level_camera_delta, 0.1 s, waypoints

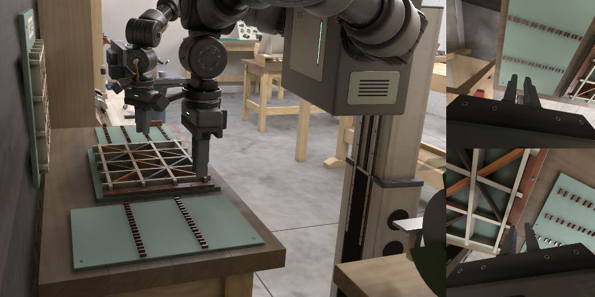R -229 382 1369, 0 100 -1, -80 0 60, 18. L -32 301 825, 0 100 0, -33 0 95, 15. Camera 437, 1 30 95, 100 -4 0

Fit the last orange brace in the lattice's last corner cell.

R492500604501531500500 L500500500
